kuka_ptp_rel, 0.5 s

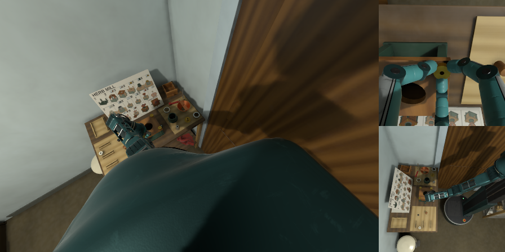R joints -13 36 47 -31 -109 -52, 518 50 907, 1 0 -100, 47 88 0, 18, tips 0 -17 151, 15 9 151, -15 9 151. Torso joints 828. Base. Camera 82 -34 1702, 38 -25 -89, -55 -84 0

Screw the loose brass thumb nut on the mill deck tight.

PTP_REL {A1 6.95, A2 8.44, A3 -16.68, A4 31.11, A5 -3.02, A6 51.53}
GRIP(2.8)
